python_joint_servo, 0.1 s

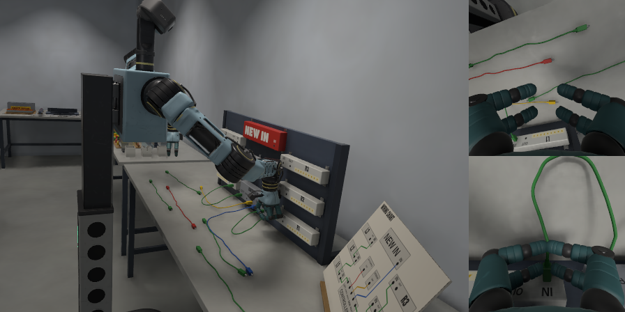R joints 44 34 -65 79 52 -78 -51, 501 -194 60, 5 0 -100, -2 100 0, 0, tips 19 -5 107, 19 6 107, -19 12 108, -19 -11 108. L joints -6 120 -38 130 89 -36 -75, 284 407 173, 2 -1 -100, 29 96 -1, 24, tips 19 20 109, 19 -20 109, -19 -20 109, -19 20 109. Torso joints 806. Base. Camera -184 -1214 589, 44 87 -22, 90 -43 9
right.servo_j([0.770, 0.588, -1.126, 1.381, 0.914, -1.364, -0.884])
right.gripper.move(0.000)
right.move_thumb(0.019, -0.005, 0.107)
right.move_index(0.019, 0.006, 0.107)
right.move_middle(-0.019, 0.012, 0.108)
right.move_ring(-0.019, -0.011, 0.108)
left.servo_j([-0.100, 2.103, -0.672, 2.275, 1.549, -0.627, -1.314])
left.gripper.move(0.024)
left.move_thumb(0.019, 0.020, 0.109)
left.move_index(0.019, -0.020, 0.109)
left.move_middle(-0.019, -0.020, 0.109)
left.move_ring(-0.019, 0.020, 0.109)
torso.move(0.806)
base.move(0.000, 0.000, 0.000)

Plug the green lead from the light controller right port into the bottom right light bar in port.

right.servo_j([0.773, 0.586, -1.125, 1.375, 0.915, -1.365, -0.887])
right.gripper.move(0.023)
right.move_thumb(0.019, -0.021, 0.109)
right.move_index(0.019, 0.021, 0.109)
right.move_middle(-0.019, 0.021, 0.109)
right.move_ring(-0.019, -0.020, 0.109)
left.move_index(0.019, -0.021, 0.109)
left.move_middle(-0.019, -0.021, 0.109)
left.move_ring(-0.019, 0.021, 0.109)
